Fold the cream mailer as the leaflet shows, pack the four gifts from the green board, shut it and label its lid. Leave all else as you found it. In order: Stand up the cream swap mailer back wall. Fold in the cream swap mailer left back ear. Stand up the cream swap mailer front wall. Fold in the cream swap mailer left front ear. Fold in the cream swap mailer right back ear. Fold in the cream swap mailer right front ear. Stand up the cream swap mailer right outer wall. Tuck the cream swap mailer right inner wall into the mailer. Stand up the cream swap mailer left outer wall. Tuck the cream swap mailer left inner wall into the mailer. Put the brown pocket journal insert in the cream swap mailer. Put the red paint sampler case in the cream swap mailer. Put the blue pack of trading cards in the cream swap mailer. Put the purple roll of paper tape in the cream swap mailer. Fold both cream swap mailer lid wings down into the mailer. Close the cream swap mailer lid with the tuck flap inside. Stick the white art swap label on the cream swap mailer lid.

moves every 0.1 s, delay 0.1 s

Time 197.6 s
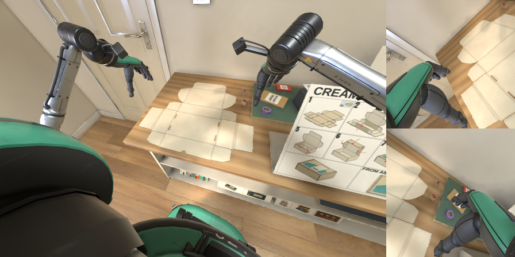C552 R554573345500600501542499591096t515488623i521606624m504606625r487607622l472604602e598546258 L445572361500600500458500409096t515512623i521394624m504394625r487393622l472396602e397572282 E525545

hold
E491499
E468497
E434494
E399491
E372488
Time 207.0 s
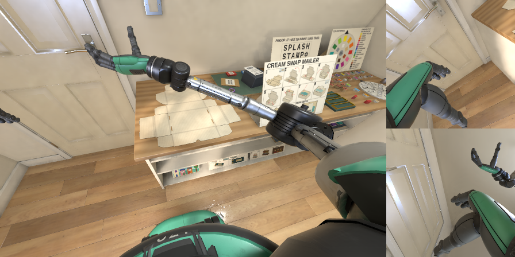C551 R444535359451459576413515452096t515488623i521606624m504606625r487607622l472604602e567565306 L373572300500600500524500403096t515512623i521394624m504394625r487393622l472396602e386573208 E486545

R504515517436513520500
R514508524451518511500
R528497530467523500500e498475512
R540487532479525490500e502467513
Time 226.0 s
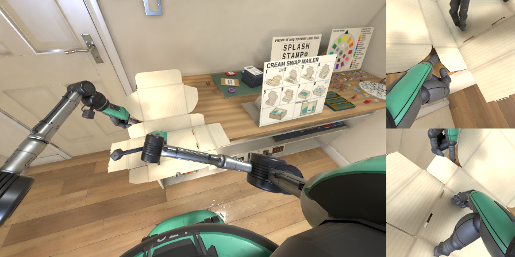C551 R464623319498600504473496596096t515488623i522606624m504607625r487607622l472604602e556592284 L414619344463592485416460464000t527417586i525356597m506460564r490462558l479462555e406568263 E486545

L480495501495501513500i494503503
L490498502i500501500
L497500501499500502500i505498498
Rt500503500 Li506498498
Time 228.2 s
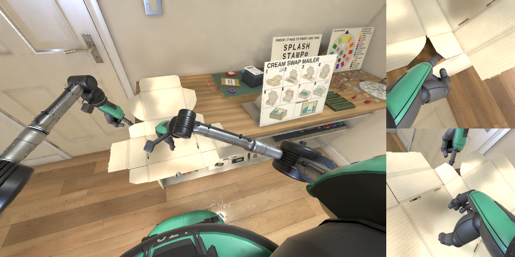C551 R479612324500600500421500561061t515512625i521586626m504590625r488590622l472594608e579581290 L410618344456588481419452466000t526417587i527357597m506460564r490462558l479462555e407565265 E486545

R518496513499467501500m500499500 Li501497495
R516498513499468501500 Li500499498
R514502512499469501500 Li500501502
R509509511500470501500 Li499502503
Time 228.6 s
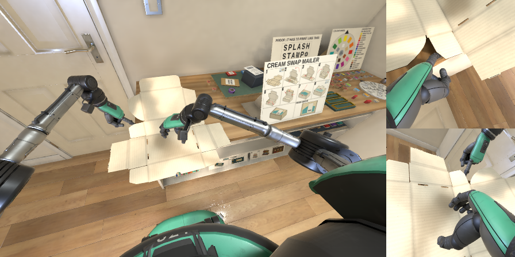C551 R485612329500600500402500521069t515505624i521589625m504589625r488590622l472591608e586574293 L410618344456588481419452466000t526417587i527355594m506460564r490462558l479462555e407565265 E486545

R506515510500472500500 Li499502503
R504518509500473500500
R504518509500474500500
R503519506500481500500
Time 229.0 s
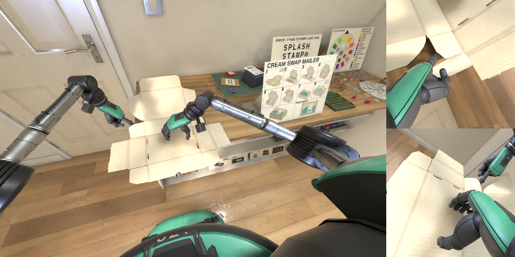C551 R487619333500600500401500484069t515505624i521589625m504589625r488590622l472591608e582573295 L410618344456588481419452466000t526417587i527356596m506460564r490462558l479462555e407565265 E486545

R501519503500488500500 Li500501501
R501513501 Li500501502
Li501502503
Rt499500500 Li500500501
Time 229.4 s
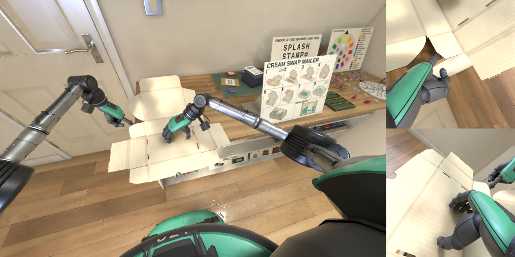C551 R487622334500600500403500478069t516505624i521589625m504588624r488590622l472591608e580574296 L410618344456588481419452466000t526417587i527357598m506460564r490462558l479462555e407565266 E486545

Li500500499
Rm500502501 Li500497495
L500498494499499502500i500496495
R501508500 L501492483497497506500i500496495
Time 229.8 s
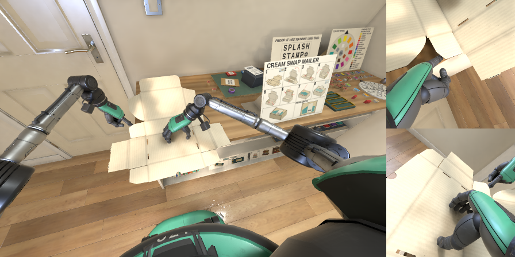C551 R487622333500600500403500478069t516505624i521589625m504588624r488590622l472591608e580574296 L410617343455587480420451465000t526416587i527355596m506460564r490462558l479462555e406565265 E486545

R501509500t499499501i501500501m499502502 L505486474497493507500i500496495
L512481470499489503500i501497495
Rm499503502 L519481469500485499500i504497495
Rt498500500 L525481472502482496500i505497495
